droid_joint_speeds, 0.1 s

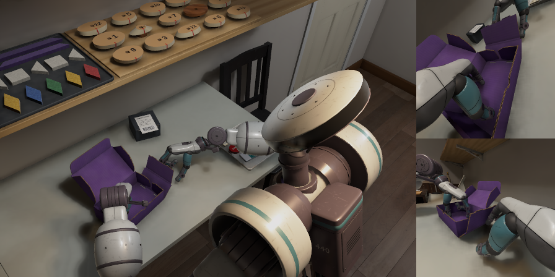R joints 44 48 -44 106 93 -31 -13, 621 -74 851, -7 64 -77, 77 52 36, 41, tips 22 15 154, 22 99 155, 8 54 91. L joints 36 34 -24 115 42 -73 -5, 622 154 822, 1 1 -100, -76 64 -1, 50, tips 19 -10 153, 20 -106 155, 9 -54 92. Torso joints 493. Base. Camera -151 662 2087, 45 -56 -69, -73 -67 7

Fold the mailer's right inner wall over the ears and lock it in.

[0.05, -0.41, 0.26, -0.39, 0.80, -0.69, -1.62, 0.84, -0.007, -0.129, 0.014, -0.013, 0.142, 0.013, 0.000, -0.001, 0.018, 0.01, 0.00, 0.00, 0.00, 0.00, 0.00, 0.00, 0.57, 0.009, 0.011, -0.004, 0.000, 0.000, 0.000, 0.000, 0.000, 0.000, -0.001, 0.000, 0.000, 0.00]
